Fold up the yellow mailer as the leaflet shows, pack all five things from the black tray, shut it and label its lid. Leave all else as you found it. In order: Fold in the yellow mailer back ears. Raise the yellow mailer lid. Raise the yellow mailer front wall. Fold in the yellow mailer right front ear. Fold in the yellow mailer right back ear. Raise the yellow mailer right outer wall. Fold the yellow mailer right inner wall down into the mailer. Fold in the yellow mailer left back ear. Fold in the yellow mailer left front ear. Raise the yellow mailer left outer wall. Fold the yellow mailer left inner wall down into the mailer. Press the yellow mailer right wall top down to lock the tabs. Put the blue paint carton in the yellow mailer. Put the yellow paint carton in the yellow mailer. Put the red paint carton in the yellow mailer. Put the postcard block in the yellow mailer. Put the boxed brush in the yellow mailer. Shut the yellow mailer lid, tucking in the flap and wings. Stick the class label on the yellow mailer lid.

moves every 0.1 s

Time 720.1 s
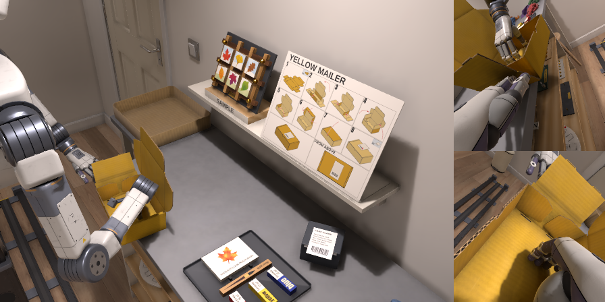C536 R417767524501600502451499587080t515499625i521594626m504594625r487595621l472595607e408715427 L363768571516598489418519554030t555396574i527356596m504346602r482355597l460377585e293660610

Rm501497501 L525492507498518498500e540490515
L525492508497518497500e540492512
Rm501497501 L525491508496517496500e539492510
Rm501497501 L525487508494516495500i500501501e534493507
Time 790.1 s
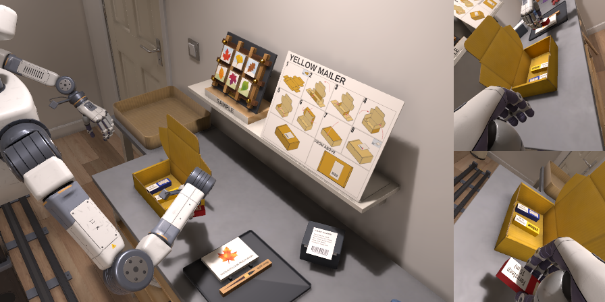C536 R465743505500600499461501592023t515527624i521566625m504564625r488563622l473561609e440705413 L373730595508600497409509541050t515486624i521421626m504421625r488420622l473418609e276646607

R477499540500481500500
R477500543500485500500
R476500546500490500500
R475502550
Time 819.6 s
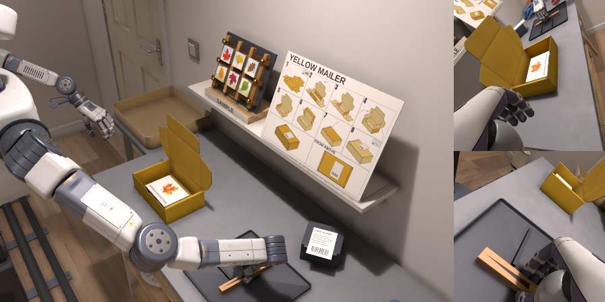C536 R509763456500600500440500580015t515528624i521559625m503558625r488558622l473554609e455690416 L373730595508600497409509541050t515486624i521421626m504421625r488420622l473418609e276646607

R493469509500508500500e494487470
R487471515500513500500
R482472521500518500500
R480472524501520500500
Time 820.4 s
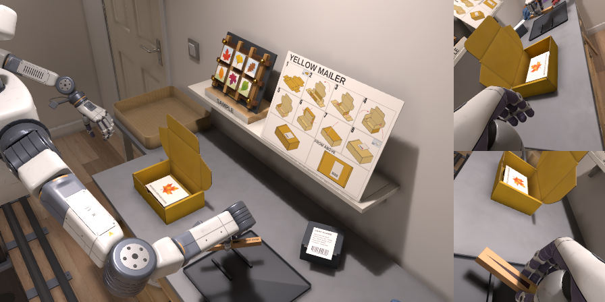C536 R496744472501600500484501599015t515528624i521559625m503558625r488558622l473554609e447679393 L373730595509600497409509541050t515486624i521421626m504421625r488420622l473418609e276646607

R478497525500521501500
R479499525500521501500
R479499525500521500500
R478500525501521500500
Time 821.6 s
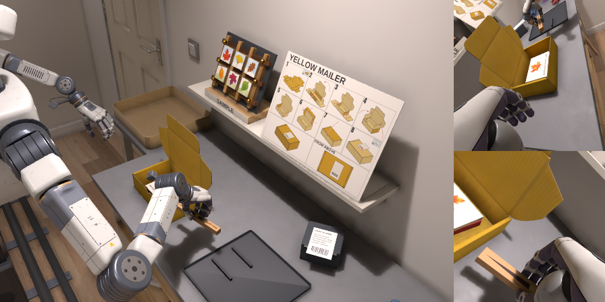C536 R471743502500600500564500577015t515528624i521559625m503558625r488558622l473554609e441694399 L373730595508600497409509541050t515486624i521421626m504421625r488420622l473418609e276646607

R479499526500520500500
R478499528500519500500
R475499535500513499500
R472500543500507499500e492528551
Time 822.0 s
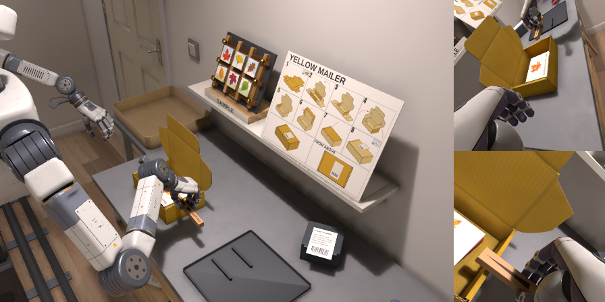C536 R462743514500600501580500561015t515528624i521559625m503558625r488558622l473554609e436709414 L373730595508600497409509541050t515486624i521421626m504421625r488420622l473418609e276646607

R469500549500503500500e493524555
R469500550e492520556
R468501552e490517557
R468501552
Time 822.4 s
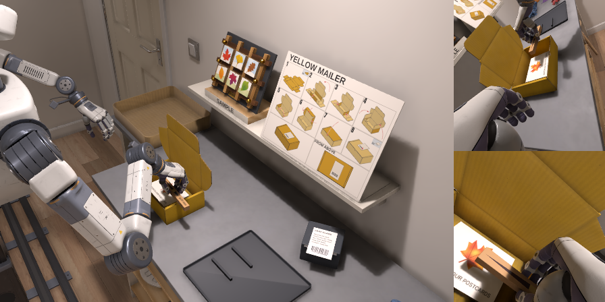C536 R449743534500600500581500559015t515528624i521559625m503558625r488558622l473554609e433717436 L373730595508600497409509541050t515486624i521421626m504421625r488420622l473418609e276647607

R469503551
R472507548
R481520538
R490531526
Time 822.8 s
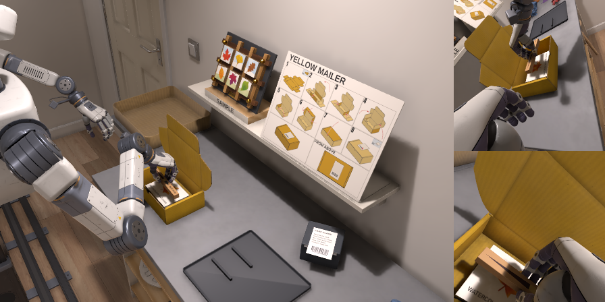C536 R440748552500600500581500559015t515528624i521559625m503558625r488558622l473554609e427721455 L373730596508600497409509541050t515486624i521421626m504421625r488420622l473418609e276647607

R497534512
R500529504e496502498
R501518499
hold
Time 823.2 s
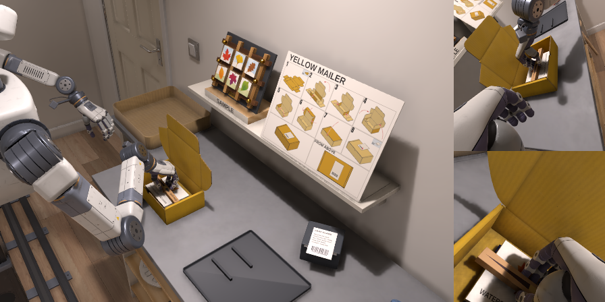C536 R440758554500600500581500559015t515528624i521559625m503558625r488558622l473554609e425722456 L373730595508600497409509541050t515486624i521421626m504421625r488420622l473418609e276646607

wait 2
R500500500t500509498i500495499m501496499r500499500
Rt500503500i500498500m500499500
Rt500499500i500501500m500501500r500501500l500501500
Rt500497500i500503500m500503500r500504500l500504500
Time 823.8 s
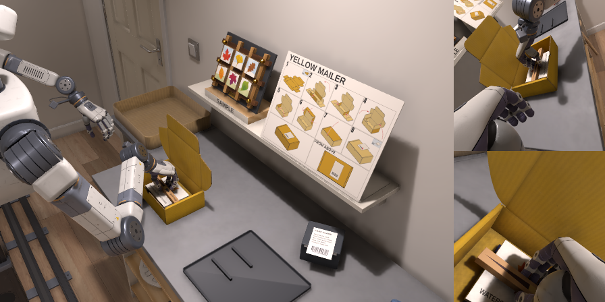C536 R440758554500600500581500559018t515527625i521560626m504559626r488559622l473554609e425722456 L373730595508600497409509541050t515486624i521421626m504421625r488420622l473418609e276646607

Rt500495499i500505499m500505499r500506500l500506500
Rt500490499i500513499m500513499r500512500l500519500
Rt500495500i500511500m500511500
Rt500499500r500508500l500512500
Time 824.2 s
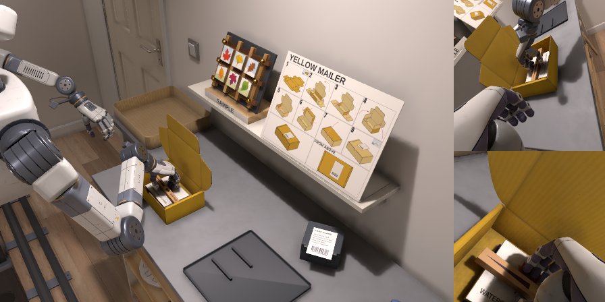C536 R440758554500600500581500559037t515519624i521572625m504571625r488570622l473572610e425722456 L373730595508600497409509541050t515486624i521421626m504421625r488420622l473418609e276646607

hold
Rl500502500
R500497500
R499485499
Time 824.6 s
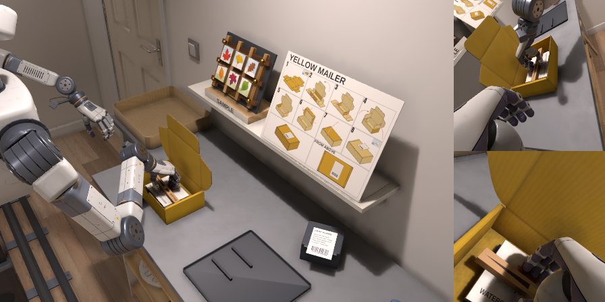C536 R440757554500600500581500559036t515521624i521573625m504572625r488573622l473575610e425722456 L373730595508600497409509541050t515486624i521421626m504421625r488420622l473418609e276646607

R498471497500499500500
R496464487500496499500
R495464475501491498500
R495468462502486498500
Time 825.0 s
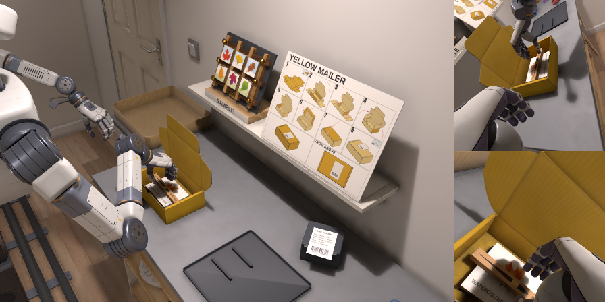C536 R438743547502600502576498565036t515521624i521573625m504572625r488573622l473575609e428721453 L373730596509600497409509541050t515486624i521421626m504421625r488420622l473418609e276646607

R496472454503483497500e521488446
R497475450503481497500e523482438
R497477453503481497500
R498486469502487498500
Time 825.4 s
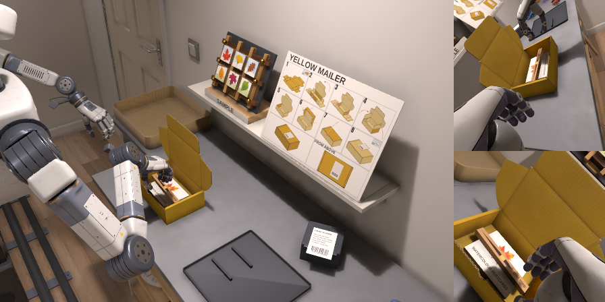C536 R437734529505600507557491582036t515521624i521573625m504572625r488573622l473575609e436715430 L373730595509600497409509541050t515486624i521421626m504421625r488420622l473418609e276646607

R499494488
hold
hold
hold
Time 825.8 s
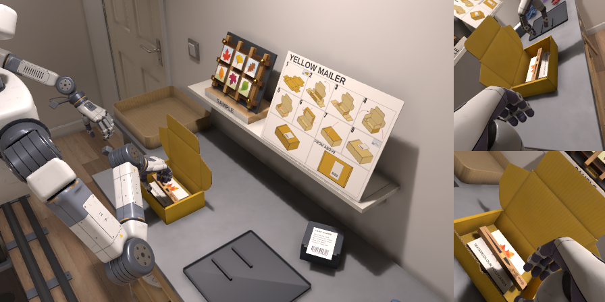C536 R437733528505600507555491583036t515521624i521573625m504572625r488573622l473575609e437713426 L373730596508600497409509541050t515486624i521421626m504421625r488420622l473418609e276646607

hold
hold
R501500499
hold
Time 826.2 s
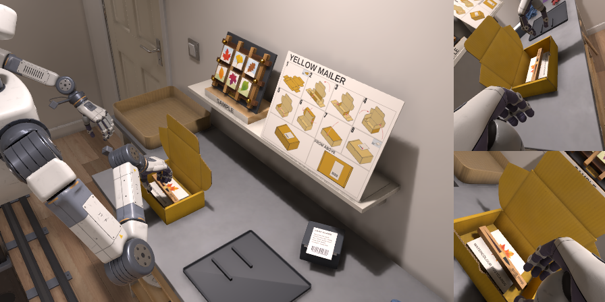C536 R437733527505600507555491583036t515521624i521573625m504572625r488573622l473575609e437713426 L373730595509600497409509541050t515486624i521421626m504421625r488420622l473418609e276646607

hold
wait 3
Le499503499
hold
Re501500501 Le497505498
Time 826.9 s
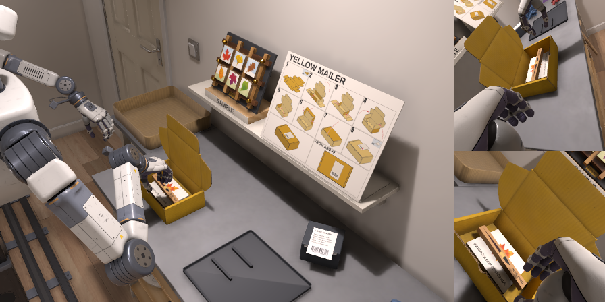C536 R437733527505600507555491583036t515521624i521573625m504572625r488573622l473575609e437713426 L373730595508600497409509541050t515486624i521421626m504421625r488420622l473418609e276647607

hold
hold
hold
Le500502499
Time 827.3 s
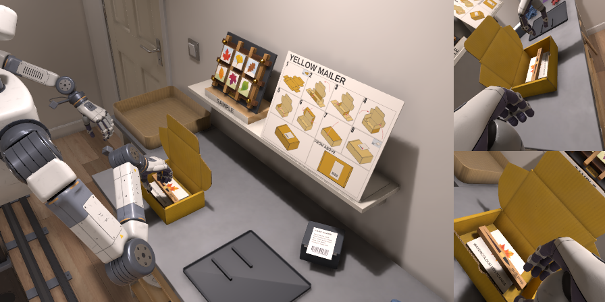C536 R437733527505600507555491583036t515521624i521573625m504572625r488573622l473575609e437713426 L373730595508600497409509541050t515486624i521421626m504421625r488420622l473418609e276648607

hold
Le500501499
Le500500499
Le500500499
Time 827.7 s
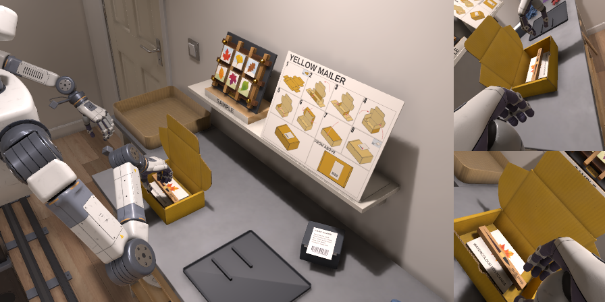C536 R437733527505600507555491583036t515521624i521573625m504572625r488573622l473575609e437713426 L373730595508600497409509541050t515486624i521421626m504421625r488420622l473418609e275648607

Le500501499
Le500500499
Le500500500
Le500500499
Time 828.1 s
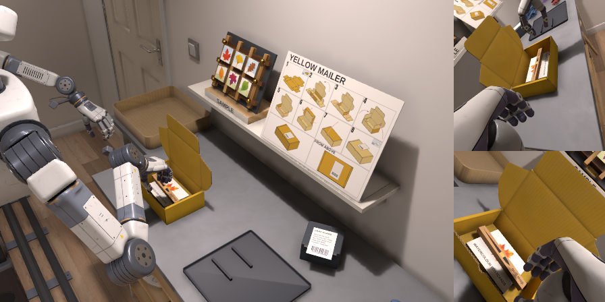C536 R437733527505600507555491583036t515521624i521573625m504572625r488573622l473575609e437713426 L373730595508600497409509541050t515486624i521421626m504421625r488420622l473418609e275648607

Le500501499
Le500501499
R500500500 Le500500499
Le500500499
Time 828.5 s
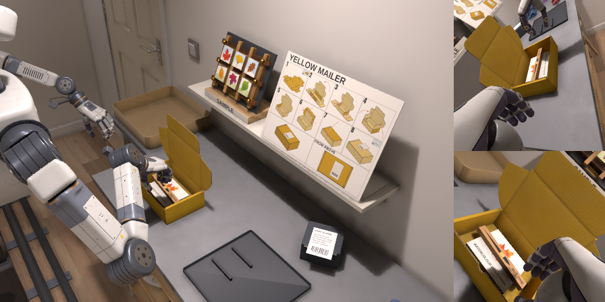C536 R437733527505600507555491583036t515521624i521573625m504572625r488573622l473575609e437713426 L373730595508600497409509541050t515486624i521421626m504421625r488420622l473418609e275649607

Le500500499
Le500501499
Le500500499
Le500500499
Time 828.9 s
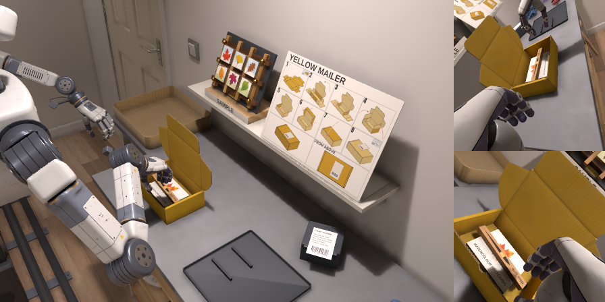C536 R437733527505600507555491583036t515521624i521573625m504572625r488573622l473575609e437713426 L373730595508600497409509541050t515486624i521421626m504421625r488420622l473418609e275649607

Le500500499
Le500501499
Le500501499
Le500500499
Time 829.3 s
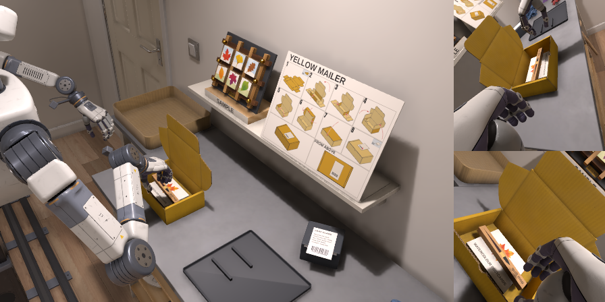C536 R437733527505600507555491583036t515521624i521573625m504572625r488573622l473575609e437713426 L373730595508600497409509541050t515486624i521421626m504421625r488420622l473418609e275649606

Le500500499
Le500500499
Le500501499
Le500501499
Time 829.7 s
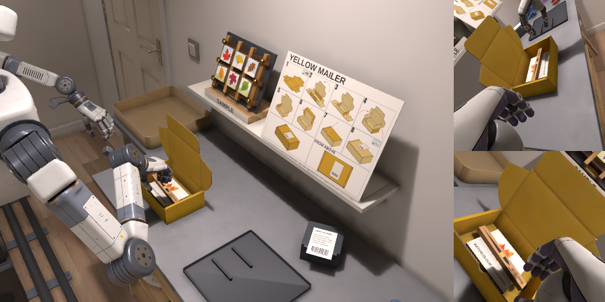C536 R437733527505600507555491583036t515521624i521573625m504572625r488573622l473575609e437713426 L373730595508600497409509541050t515486624i521421626m504421625r488420622l473418609e275649606

Le500500499
Le500500499
Le500500499
Le500501499
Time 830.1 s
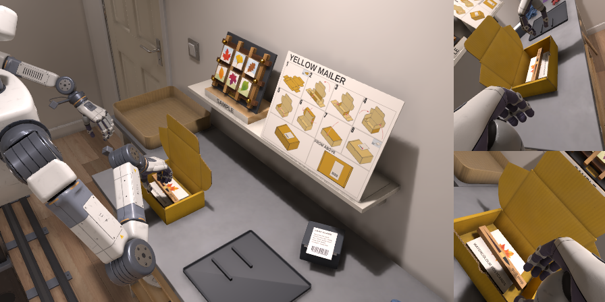C536 R437733527505600507555491583036t515521624i521573625m504572625r488573622l473575609e437713426 L373730595508600497409509541050t515486624i521421626m504421625r488420622l473418609e275649606

hold
hold
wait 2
L502499499500501500500
L504499497501503500500
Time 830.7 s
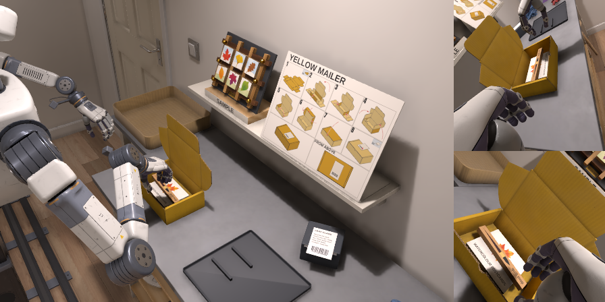C536 R437733527505600507555491583036t515521624i521573625m504572625r488573622l473575609e437713426 L373730595508600497410509542050t515486624i521421626m504421625r488420622l473418609e275650606

L507498495501505500500
L509498494502506501500
L510497493502507501500
Re500500500 L512497491502508501500e512509506
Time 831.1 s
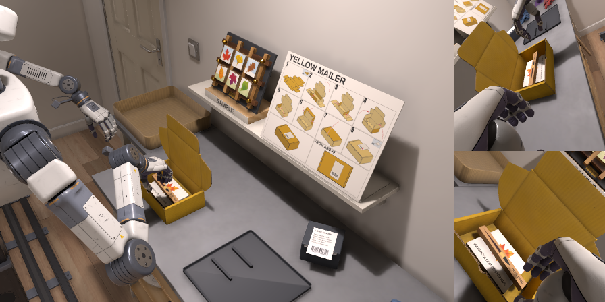C536 R437733527505600507555491583036t515521624i521573625m504572625r488573622l473575609e437713426 L377729593507600499413507549050t515486624i521421626m504421625r488420622l473418609e279650609

L514496488502509500500e514512506
L515497486502510500500e515515506
L517495485502511499500e516516506
L518495485501511499500e518517506
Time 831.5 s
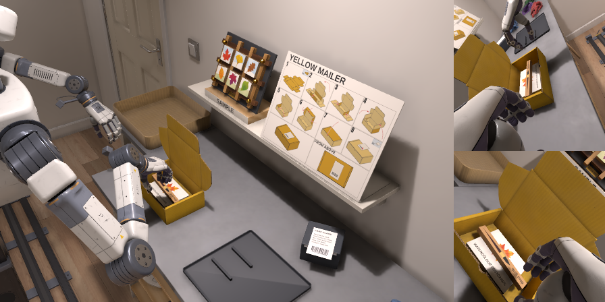C536 R437733527505600507555491583036t515521624i521573625m504572625r488573622l473575609e437713426 L383727588507600500421506560050t515486624i521421626m504421625r488420622l473418609e284656611

L519494484501510498500e517521504
L519494484501509498500e516523503
L518493483501508497500e515527500
L517492485501507497500e514529498
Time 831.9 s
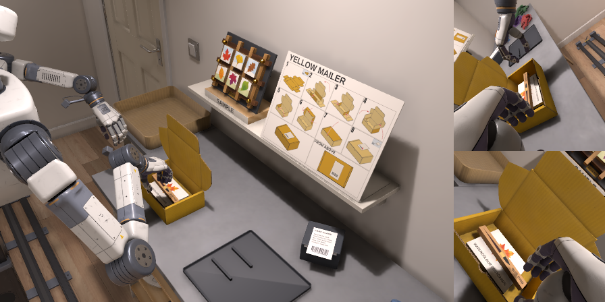C536 R437733527505600507555491583036t515521624i521573625m504572625r488573622l473575609e437713426 L390725582510599501429507570050t515486624i521421626m504421625r488420622l473418609e291665612

L516492487500506496500e511534494
L514493490500504496500e509536491
L511494494500502496500e507536488
L508494497499500497500e504535486
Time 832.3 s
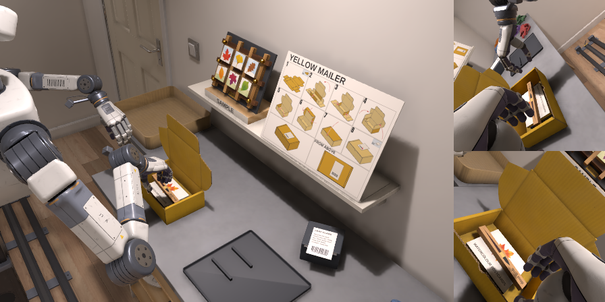C536 R437733527505600507555491583036t515521624i521573625m504572625r488573622l473575609e437713426 L396722577515599500434510575050t515486624i521421626m504421625r488420622l473418609e294678609

L505495502499498497500e501534483
L501497506498496498500e498535480
L496499510498494499500e494533477
L492502513498492499500e492532474
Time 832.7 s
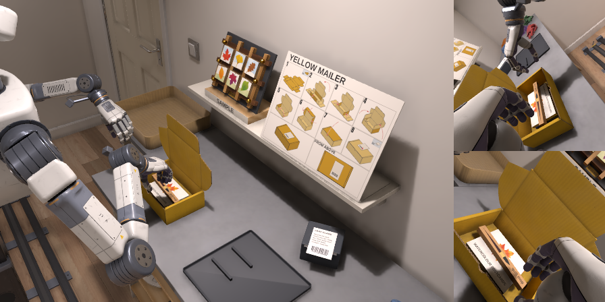C536 R437733527505600507555491583036t515521624i521573625m504572625r488573622l473575609e437713426 L397720579518598498431514571050t515486624i521421626m504421625r488420622l473418609e294692601

L488504516499491500500e490529473
L484507517499490502500e489526473
L481508518498490503500e488522474
L478509518498489503500e487519473
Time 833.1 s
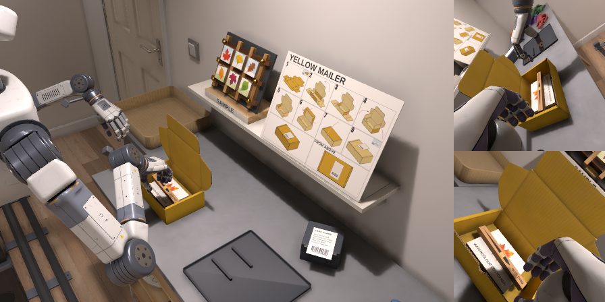C536 R437733527505600507555491583036t515521624i521573625m504572625r488573622l473575609e437713426 L391723586517598498422515561050t515486624i521421626m504421625r488420622l473418609e289702591

L476510517498489503500e487516474
L475510515499490504500e487513476
L476510514499491505500e489510479
L478509512499492504500e490508482
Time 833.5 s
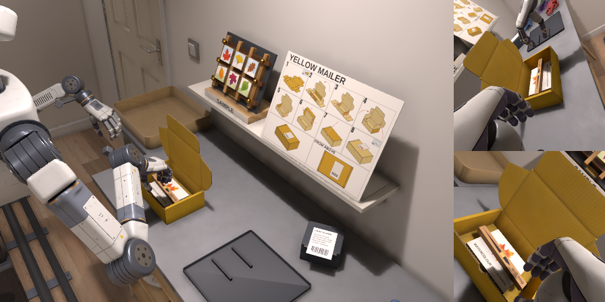C536 R437733527505600507555491583036t515521624i521573625m504572625r488573622l473575609e437713426 L381727592513599498414512549050t515486624i521421626m504421625r488420622l473418609e284708581

L480508510499493504500e491506484
L484507507499495503500e493505488
L488504504499497502500e496503491
L493503502500498502500
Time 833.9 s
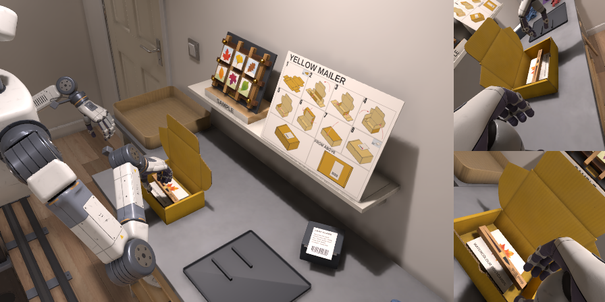C536 R437733527505600507555491583036t515521624i521573625m504572625r488573622l473575609e437713426 L374730595509600497410510542050t515486624i521421626m504421625r488420622l473418609e281710575

L497501502500499501500
hold
hold
hold
Lt504498500i500496500m500499500
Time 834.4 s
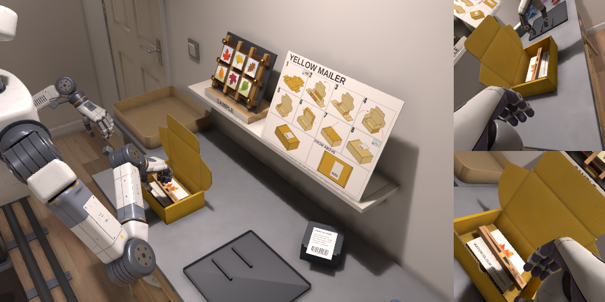C536 R437733527505600507555491583036t515521624i521573625m504572625r488573622l473575609e437713426 L373730596508600497409509541050t515486624i521421626m504421625r488420622l473418609e281710575

Lt529483498i501481498m500488502r500495500l499499500
Lt550460486i503457489m500462499r499483500l497491498
Lt548440469i504448478m500442487r497460494l493482494
Lt519433456i504461477m500444478r496448482l490468483
